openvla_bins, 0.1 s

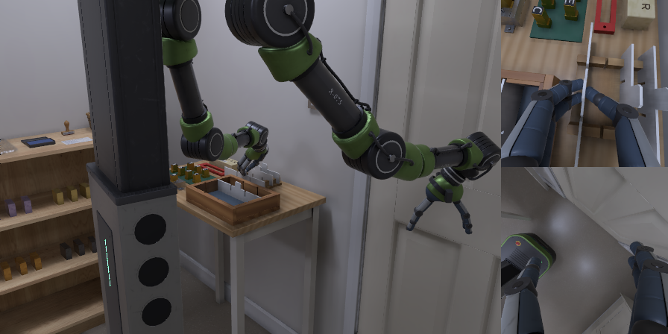R 512 161 1203, 7 89 45, 99 -1 -13, 126, tips 0 -75 146, 12 74 147, -12 74 147. L -23 15 1804, -42 66 62, 74 -15 66, 0, tips 0 7 145, 12 -8 146, -12 -8 147. Base. Camera 639, 0 -95 -31

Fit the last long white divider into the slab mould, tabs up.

128 128 128 128 128 128 255 128 128 128 128 128 128 128 128 128 128 128 128 128 128 128 0 128 128 128 128 128 128 128 128 128 128 128 128
